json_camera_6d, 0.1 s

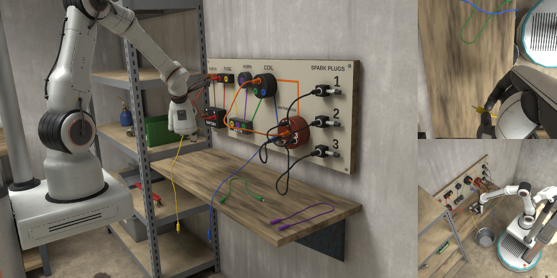R -61 -39 1564, 13 23 96, 4 97 -24, 0, tips 25 52 155, 26 77 157, 9 64 88, -14 61 79, -32 60 71. Base. Camera 1315, -7 -96 -26
{"arm": {"position": [-0.061, -0.039, 1.564], "rotation": [0.990, -0.069, -0.121, 0.038, 0.970, -0.240], "gripper": 0.000, "thumb": [0.025, 0.052, 0.155], "index": [0.026, 0.077, 0.157], "middle": [0.009, 0.064, 0.088], "ring": [-0.014, 0.061, 0.079], "little": [-0.032, 0.060, 0.071]}, "base": [0.000, 0.000, 0.000]}

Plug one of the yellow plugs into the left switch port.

{"arm": {"position": [-0.024, -0.040, 1.597], "rotation": [0.981, -0.191, -0.028, 0.180, 0.958, -0.223], "gripper": 0.000, "thumb": [0.029, 0.079, 0.140], "index": [0.032, 0.051, 0.140], "middle": [0.009, 0.064, 0.088], "ring": [-0.015, 0.062, 0.078], "little": [-0.031, 0.060, 0.071]}, "base": [0.000, 0.000, 0.000]}
